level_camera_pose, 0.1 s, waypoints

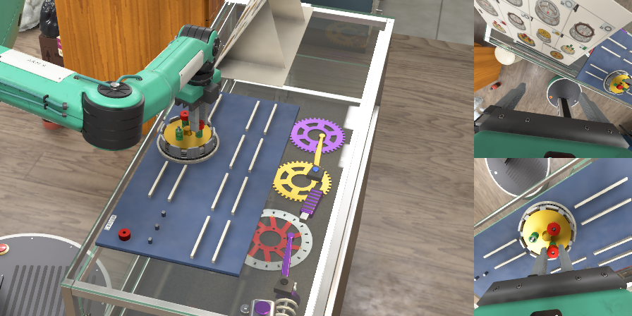R -64 1092 1406, 0 100 0, 55 0 83, 23. L -61 866 1791, 0 100 0, 0 0 -100, 110. Base. Camera 1170, 1 65 76, 100 -2 0
R484773601500600500555500583023 L485716698500600500500500400110 B500500500

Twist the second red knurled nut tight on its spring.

R484773601500600500560500580000
